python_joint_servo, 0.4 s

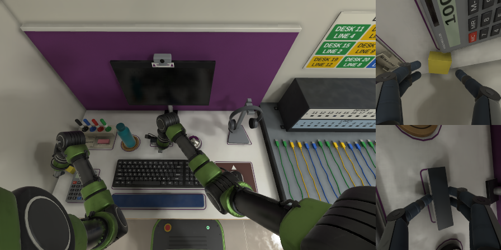R joints -36 22 73 22 -98 37, 529 143 778, 41 23 -88, 91 -11 39, 28, tips 0 -20 143, 12 25 147, -12 25 147. L joints 34 3 100 -47 -101 -61, 387 561 810, 18 38 -91, -90 43 0, 67, tips 0 43 146, 12 -42 147, -12 -42 147. Torso joints 607. Base. Head 0 57. Camera 102 2 1599, 54 0 -84, 0 -100 0
right.servo_j([-0.624, 0.380, 1.268, 0.378, -1.715, 0.637])
right.gripper.move(0.028)
right.move_thumb(0.000, -0.020, 0.143)
right.move_index(0.012, 0.025, 0.147)
right.move_middle(-0.012, 0.025, 0.147)
left.servo_j([0.598, 0.046, 1.743, -0.820, -1.763, -1.058])
left.gripper.move(0.067)
left.move_thumb(0.000, 0.043, 0.146)
left.move_index(0.012, -0.042, 0.147)
left.move_middle(-0.012, -0.042, 0.147)
torso.move(0.607)
base.move(0.000, 0.000, 0.000)
head.move(-0.001, 0.996)

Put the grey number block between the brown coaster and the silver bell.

right.servo_j([-0.628, 0.353, 1.375, 0.382, -1.788, 0.671])
right.gripper.move(0.037)
right.move_thumb(0.000, -0.025, 0.144)
right.move_index(0.012, 0.029, 0.147)
right.move_middle(-0.012, 0.029, 0.147)
left.servo_j([0.598, 0.045, 1.746, -0.820, -1.764, -1.059])
head.move(0.001, 0.996)
